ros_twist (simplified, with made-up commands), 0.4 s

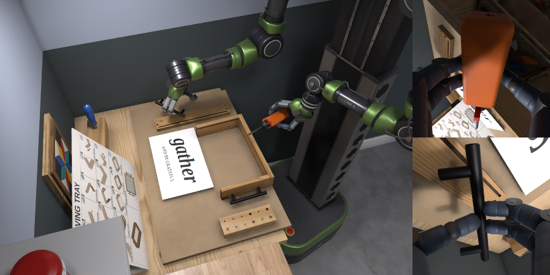R 509 -350 944, 36 -9 -93, 75 62 23, 3, tips 0 -10 124, 12 10 129, -12 10 129. L 187 -72 955, 40 -61 -68, 0 74 -67, 35, tips 0 28 145, 12 -25 145, -12 -25 145. Base. Camera 893 571 1951, -33 -55 -77, -84 54 -3

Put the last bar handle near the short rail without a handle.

right_twist: {linear: {x: -0.024, y: 0.005, z: -0.004}, angular: {x: 0.08, y: -0.07, z: -0.43}}
right_gripper: {position: 0.000}
right_thumb: {thumb_x: 0.000, thumb_y: 0.000, thumb_z: 0.000}
right_index: {index_x: 0.000, index_y: 0.000, index_z: 0.000}
right_middle: {middle_x: 0.000, middle_y: 0.000, middle_z: 0.000}
left_twist: {linear: {x: 0.000, y: 0.000, z: 0.000}, angular: {x: 0.00, y: 0.00, z: 0.00}}
left_gripper: {position: 0.020}
left_thumb: {thumb_x: 0.000, thumb_y: 0.000, thumb_z: 0.000}
left_index: {index_x: 0.000, index_y: 0.000, index_z: 0.000}
left_middle: {middle_x: 0.000, middle_y: 0.000, middle_z: 0.000}
cmd_vel: {linear: {x: 0.000, y: 0.000}, angular: {z: 0.000}}
